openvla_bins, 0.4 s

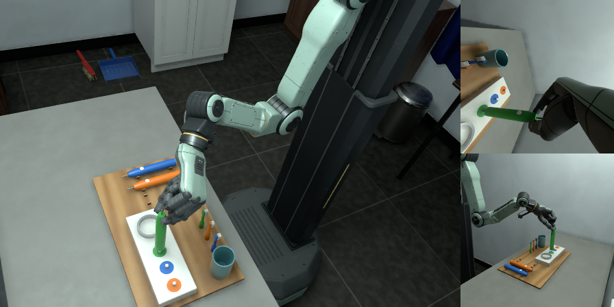R -152 137 903, -71 67 21, 47 68 -56, 4, tips 20 39 148, 22 71 150, 8 54 76, -14 52 67. Camera 1836, 15 -66 -74

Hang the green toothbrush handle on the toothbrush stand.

128 129 129 128 128 128 0 128 128 128 128 128 128 128 128 128 128 128 128
